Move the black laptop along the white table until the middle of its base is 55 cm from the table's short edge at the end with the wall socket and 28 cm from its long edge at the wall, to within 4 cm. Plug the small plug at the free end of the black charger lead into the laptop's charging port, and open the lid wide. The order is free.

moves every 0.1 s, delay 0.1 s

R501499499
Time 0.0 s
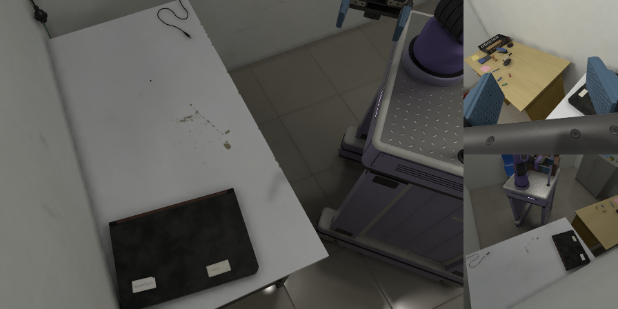C561 R560626388462507408408503539094e661564460

R499501497502501500500
R496505494505502501500
R489511489511504501500
R481517482518507501500
R474524476523510501500
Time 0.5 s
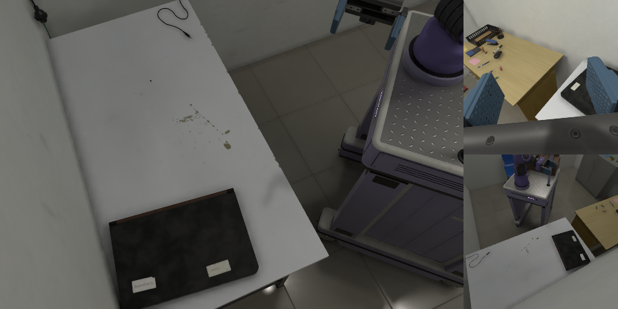C561 R555631383456521413410495544094e658564458

R470529472526511502500
R469531471527511502500
R469531471527511501500
R469532471525510501500
R469532471522509502500
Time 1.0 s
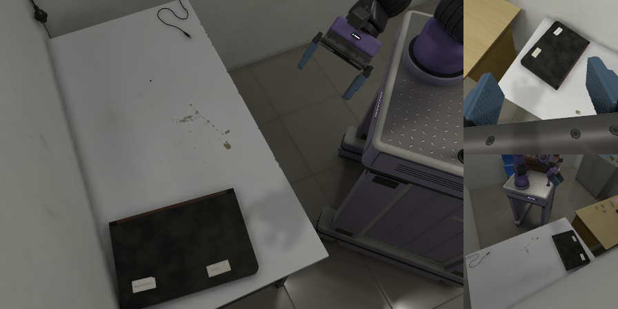C561 R537647368440556442420469552094e639565447

R470533471519508501500e453512467
R470533470515506501500e453516466
R469534470510505500500
R471535468
R471537468500503499500
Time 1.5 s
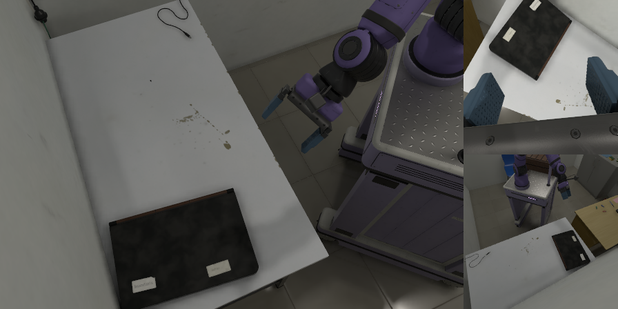C561 R519667351436567464426457551094e614574428

R473536468498503499500
R473537469497503498500
R474537470496503498500
R474539471495503498500
R476539471495503498500
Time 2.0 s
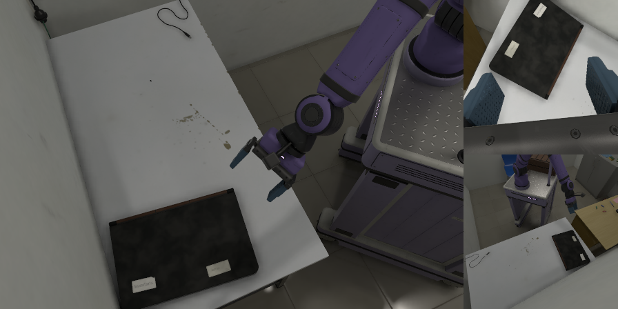C561 R504688335436568463427463558094e596591409

R477539472496504498500
R478539473496504498500
R478540474495503498500
R479541474495503498500
R480541475496503498500
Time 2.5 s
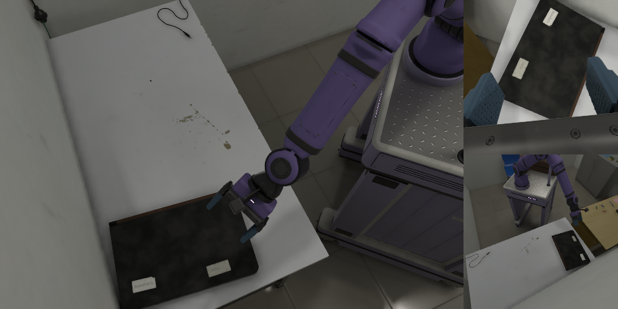C561 R490710320436568463430471565094e580613396

R481542476496504499500
R481543477496504501500
R482542477496505503500
R483543478497506506500
R483543480499507510500
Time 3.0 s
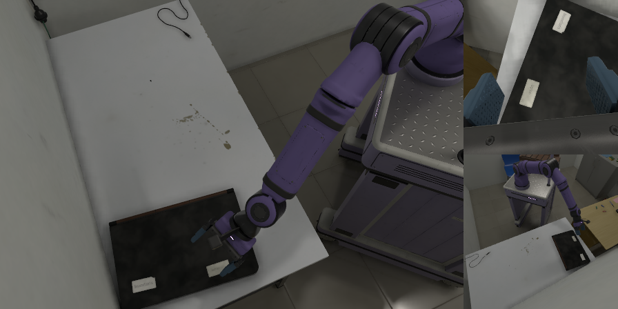C561 R479734308431563465438473573094e570640386

R485541482501508511500e499559474
R487537485502508511500e505558474
R491527489502506510500
R495518493502504507500
R498508496501503504500
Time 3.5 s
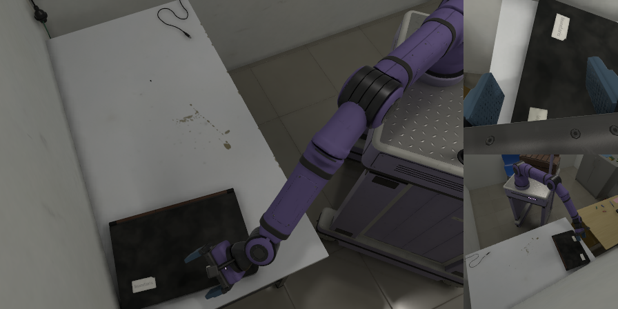C561 R472753301418551476453460579094e570667375

hold
R501499500500500501500
hold
hold
R499501500
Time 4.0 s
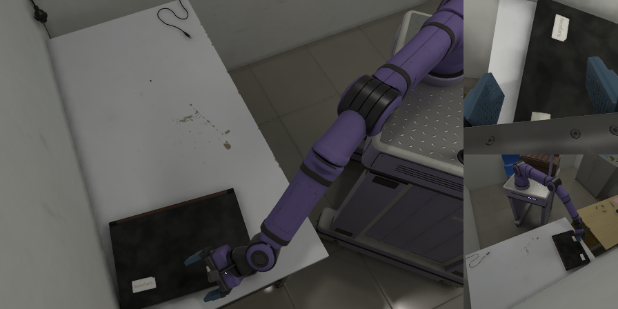C561 R472753300416550478455459579094e571669374

R496505500
R490512499
R484518498
R482522498
R484520499
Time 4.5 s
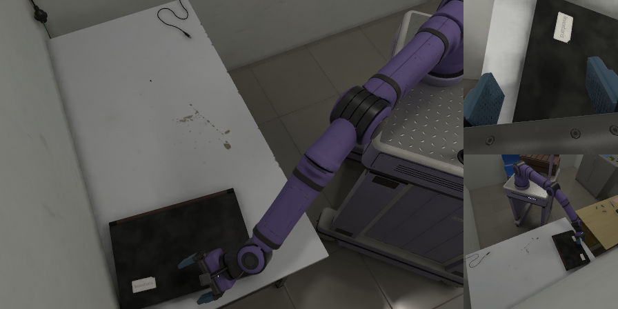C561 R465762299416550478454459579094e569685376

R487517500
R489513502
R491508505
R492503508
R493500511
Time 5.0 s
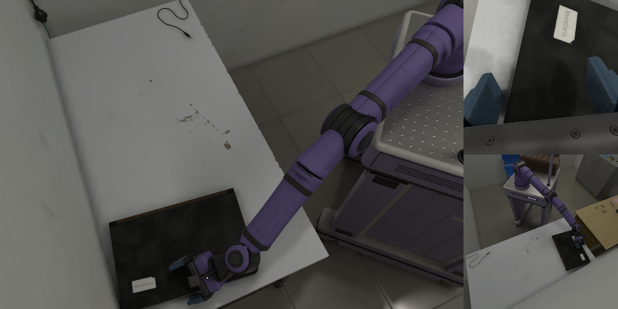C561 R459769301416550478454459579094e568702379

R493498516
R490498526501501501500
R487498534502502501500
R485497539503502501500
R483497543503502501500
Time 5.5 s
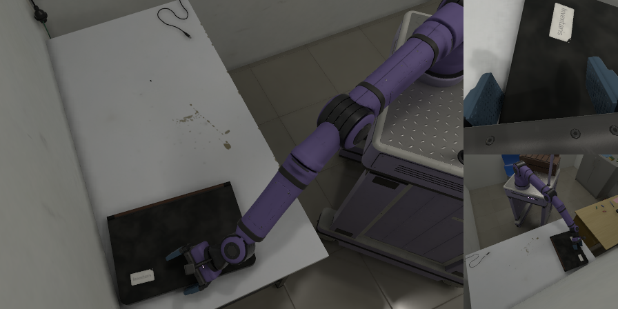C561 R456769310417551478455462581094e564691382

R484497545503502502500
R485498546503503502500
R485498547e490481512
R486498547503502501500
R486498549504503501500
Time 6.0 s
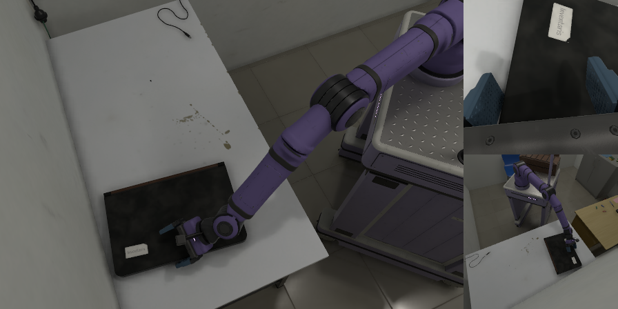C561 R450769329416551480458463583094e559681388

R486498549504504502500
R487498547
R487498546504503502500
R490498541504503501500
R491498532
